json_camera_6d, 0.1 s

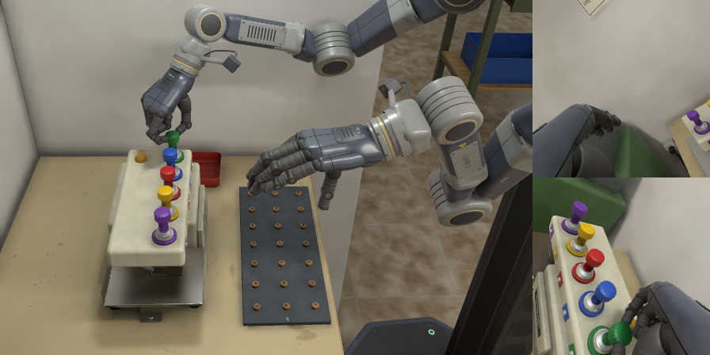R -190 -75 1177, -4 79 62, -67 44 -60, 11, tips 17 27 106, 18 65 107, 7 43 72, -10 41 64, -21 39 58. L 34 18 829, -50 72 48, 85 32 41, 96, tips 15 12 123, 21 -106 124, 4 -106 125, -13 -107 122, -28 -104 102. Base. Camera 1661, 4 -79 -62
{"right": {"position": [-0.190, -0.075, 1.177], "rotation": [0.741, 0.437, -0.510, -0.670, 0.438, -0.600], "gripper": 0.011, "thumb": [0.017, 0.027, 0.106], "index": [0.018, 0.065, 0.107], "middle": [0.007, 0.043, 0.072], "ring": [-0.010, 0.041, 0.064], "little": [-0.021, 0.039, 0.058]}, "left": {"position": [0.034, 0.018, 0.829], "rotation": [-0.145, -0.614, 0.775, 0.855, 0.317, 0.411], "gripper": 0.096, "thumb": [0.015, 0.012, 0.123], "index": [0.021, -0.106, 0.124], "middle": [0.004, -0.106, 0.125], "ring": [-0.013, -0.107, 0.122], "little": [-0.028, -0.104, 0.102]}, "base": [0.000, 0.000, 0.000]}

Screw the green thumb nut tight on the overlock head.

{"right": {"position": [-0.189, -0.076, 1.177], "rotation": [0.397, 0.578, -0.713, -0.917, 0.218, -0.334], "gripper": 0.000, "thumb": [0.018, 0.033, 0.104], "index": [0.019, 0.059, 0.105], "middle": [0.007, 0.043, 0.069], "ring": [-0.010, 0.041, 0.061], "little": [-0.020, 0.040, 0.056]}, "left": {"position": [0.035, 0.017, 0.829], "rotation": [-0.146, -0.615, 0.775, 0.854, 0.317, 0.412], "gripper": 0.096, "thumb": [0.015, 0.012, 0.123], "index": [0.021, -0.106, 0.124], "middle": [0.004, -0.106, 0.125], "ring": [-0.013, -0.107, 0.122], "little": [-0.028, -0.104, 0.102]}, "base": [0.000, 0.000, 0.000]}
